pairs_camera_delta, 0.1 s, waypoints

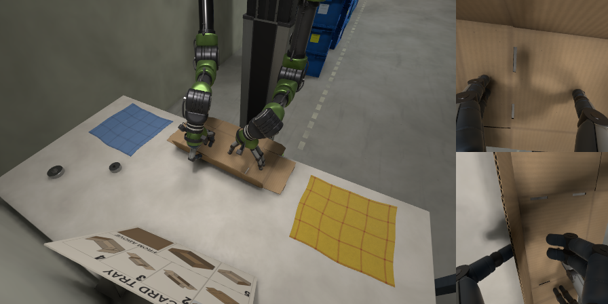R -95 -4 848, 16 46 88, 50 -80 33, 41, tips 0 -30 129, 12 28 130, -12 28 130. L 74 27 872, 2 66 75, -86 -37 35, 126, tips 0 76 145, 12 -75 146, -12 -75 146. Base. Camera 693, -2 -66 -76

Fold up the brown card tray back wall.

R: position x=+6 y=-6 z=+3 rotation rx=-0.8 ry=-0.8 rz=+0.7 grip=-14 thumb thumb_x=+0 thumb_y=+5 thumb_z=-2 index index_x=+0 index_y=-1 index_z=+0 middle middle_x=+0 middle_y=+0 middle_z=+0 | L: position x=+0 y=+6 z=+7 rotation rx=+0.2 ry=+0.0 rz=+0.1 grip=-8 thumb thumb_x=+0 thumb_y=-2 thumb_z=+2 index index_x=+0 index_y=+3 index_z=+1 middle middle_x=+0 middle_y=+5 middle_z=+1 | base forward=+0 left=+0 turn_left=+0.0
